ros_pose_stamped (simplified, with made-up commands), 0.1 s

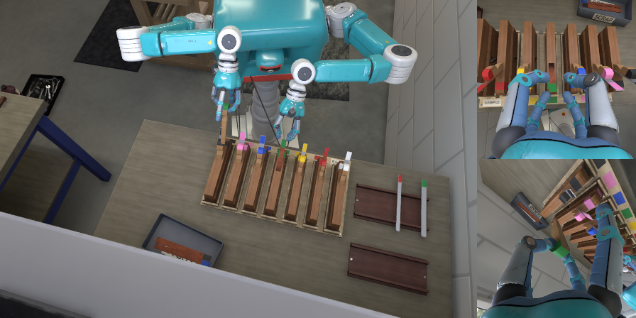R 421 -166 291, 54 -15 -83, 27 96 0, 9, tips 0 -10 120, 76 0 122, 0 12 122, -78 0 121. L 481 22 206, 58 -27 -77, 32 -79 52, 33, tips 0 23 123, 23 0 123, 0 -23 123, -23 0 123. Base. Camera 998 -87 1126, -43 -5 -90, 3 100 -7
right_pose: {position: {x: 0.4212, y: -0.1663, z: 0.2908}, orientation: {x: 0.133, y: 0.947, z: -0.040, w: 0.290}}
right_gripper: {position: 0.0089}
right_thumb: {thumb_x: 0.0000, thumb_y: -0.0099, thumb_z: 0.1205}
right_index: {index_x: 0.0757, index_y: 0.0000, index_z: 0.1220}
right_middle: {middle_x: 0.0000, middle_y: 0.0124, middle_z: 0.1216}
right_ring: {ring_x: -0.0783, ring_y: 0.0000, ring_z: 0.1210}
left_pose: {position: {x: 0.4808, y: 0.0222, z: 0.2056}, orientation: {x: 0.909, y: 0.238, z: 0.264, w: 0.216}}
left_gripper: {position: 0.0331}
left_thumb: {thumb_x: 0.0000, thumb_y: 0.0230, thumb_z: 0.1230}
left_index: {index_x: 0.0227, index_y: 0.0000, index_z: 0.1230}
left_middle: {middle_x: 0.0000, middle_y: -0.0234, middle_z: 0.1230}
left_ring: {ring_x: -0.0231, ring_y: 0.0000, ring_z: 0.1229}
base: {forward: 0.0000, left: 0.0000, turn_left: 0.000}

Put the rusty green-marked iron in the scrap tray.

right_pose: {position: {x: 0.4201, y: -0.1740, z: 0.2912}, orientation: {x: 0.133, y: 0.947, z: -0.042, w: 0.288}}
right_gripper: {position: 0.0000}
right_thumb: {thumb_x: 0.0000, thumb_y: 0.0172, thumb_z: 0.0972}
right_index: {index_x: 0.0765, index_y: 0.0000, index_z: 0.1213}
right_middle: {middle_x: 0.0000, middle_y: -0.0272, middle_z: 0.0805}
right_ring: {ring_x: -0.0779, ring_y: 0.0000, ring_z: 0.1212}
left_pose: {position: {x: 0.4636, y: 0.0280, z: 0.1872}, orientation: {x: 0.908, y: 0.237, z: 0.291, w: 0.184}}
left_gripper: {position: 0.0329}
left_thumb: {thumb_x: 0.0000, thumb_y: 0.0230, thumb_z: 0.1231}
left_index: {index_x: 0.0230, index_y: 0.0000, index_z: 0.1231}
left_middle: {middle_x: 0.0000, middle_y: -0.0237, middle_z: 0.1234}
left_ring: {ring_x: -0.0227, ring_y: 0.0000, ring_z: 0.1231}
